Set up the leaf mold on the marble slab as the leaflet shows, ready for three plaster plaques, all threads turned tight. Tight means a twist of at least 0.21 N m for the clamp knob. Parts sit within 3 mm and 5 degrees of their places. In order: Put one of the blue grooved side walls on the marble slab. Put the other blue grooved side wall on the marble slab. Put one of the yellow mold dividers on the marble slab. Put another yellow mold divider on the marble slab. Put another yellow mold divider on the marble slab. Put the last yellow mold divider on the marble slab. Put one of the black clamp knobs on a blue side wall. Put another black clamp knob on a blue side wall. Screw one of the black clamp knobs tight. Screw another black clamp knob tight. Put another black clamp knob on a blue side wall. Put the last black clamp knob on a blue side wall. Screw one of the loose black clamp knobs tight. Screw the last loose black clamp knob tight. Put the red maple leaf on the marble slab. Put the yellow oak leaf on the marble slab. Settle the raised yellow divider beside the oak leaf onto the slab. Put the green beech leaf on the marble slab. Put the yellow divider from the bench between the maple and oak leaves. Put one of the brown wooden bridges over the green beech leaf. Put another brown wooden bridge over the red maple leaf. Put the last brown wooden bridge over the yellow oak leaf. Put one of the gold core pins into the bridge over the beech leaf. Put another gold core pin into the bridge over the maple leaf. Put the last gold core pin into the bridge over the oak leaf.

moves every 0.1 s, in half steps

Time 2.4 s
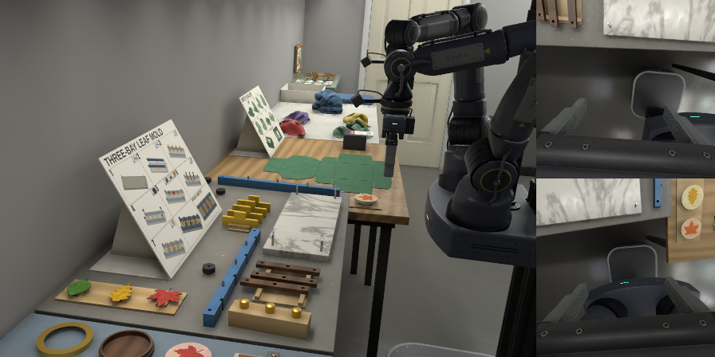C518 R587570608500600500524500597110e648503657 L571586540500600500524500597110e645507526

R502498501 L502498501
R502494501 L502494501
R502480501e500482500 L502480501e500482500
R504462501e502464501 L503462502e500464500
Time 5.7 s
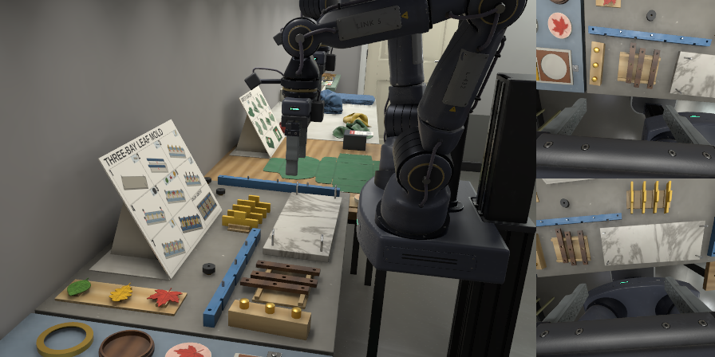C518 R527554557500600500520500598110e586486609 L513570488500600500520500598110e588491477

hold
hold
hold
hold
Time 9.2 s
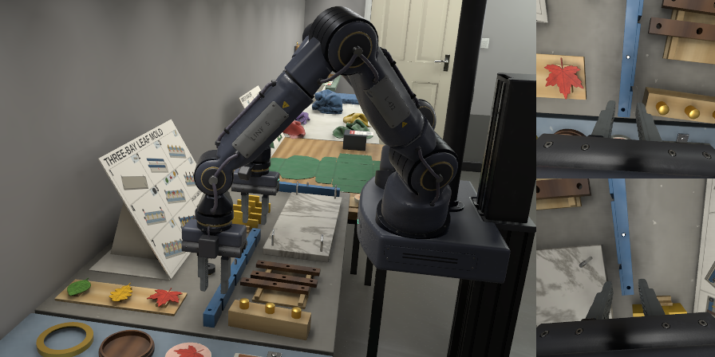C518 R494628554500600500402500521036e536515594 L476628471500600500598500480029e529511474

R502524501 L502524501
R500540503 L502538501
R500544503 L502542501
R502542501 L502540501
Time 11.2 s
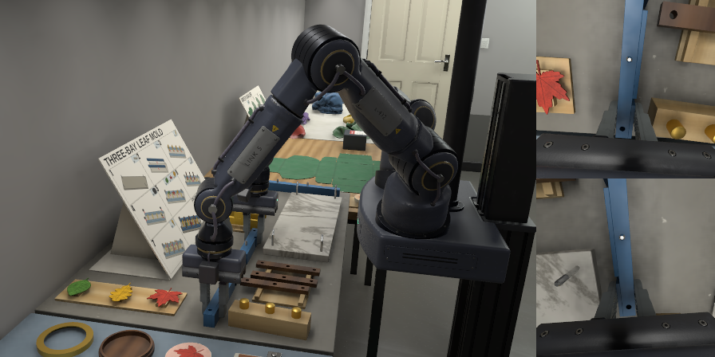C518 R493640554500600500402500520022e531523590 L476640471500600500598500480021e522518473

R503440502 L502438501
R505420504 L503416502
R507420511 L507420511
R515434532 L514432534
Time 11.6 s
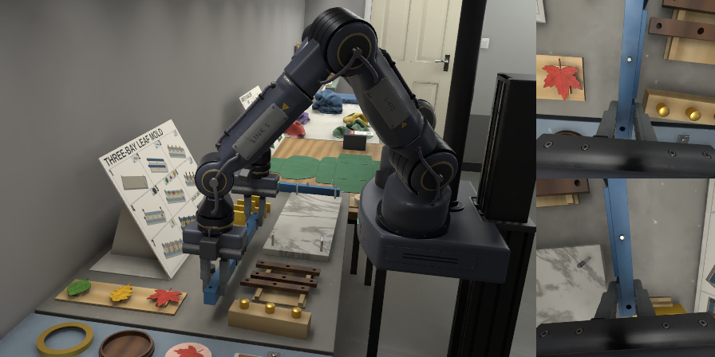C518 R494629554500600500402500520022e536515594 L476629471500600500598500479021e530510474

R525452558 L524450560
R533474580 L533474580500502500500
R539488592500500500500 L538488591
R539498592 L539498592
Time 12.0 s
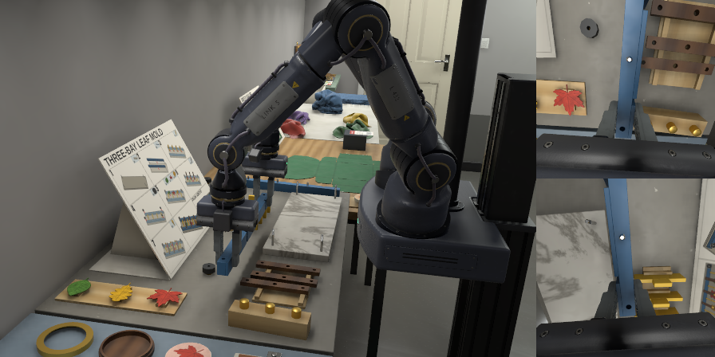C518 R499620567500600500402500520022e543507605 L481620484500600500598500479022e535504479

R538498594 L538498594
R539498595 L538496594
R541498596 L539496595
R539500595501502498500 L539498595
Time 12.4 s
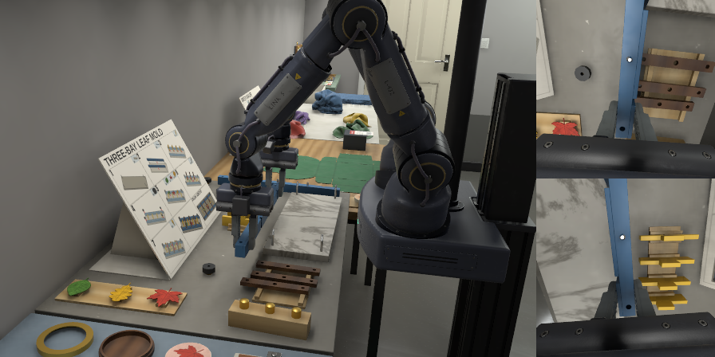C518 R508620588499600499402499520022e550502618 L490620505500600499598500479022e536500487

R539500595 L539498592
R539500595 L539498595
R541498596 L539498595
R541498594 L539498592
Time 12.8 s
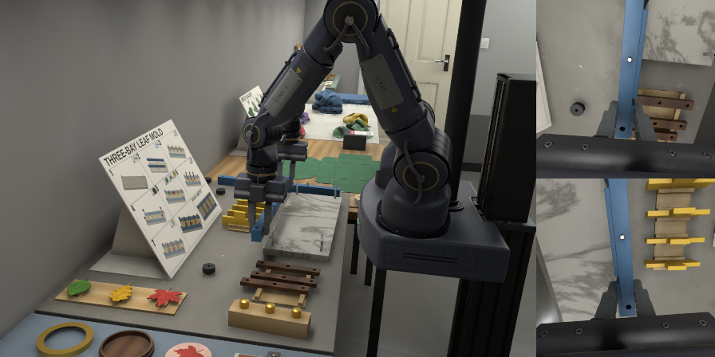C518 R516620607500600499402500521022e559499629 L498620524500600499598500479022e535499496

R539500592 L538498591
R539500592 L538500591503502500500
R537502585 L535500584
R526510561 L527510560
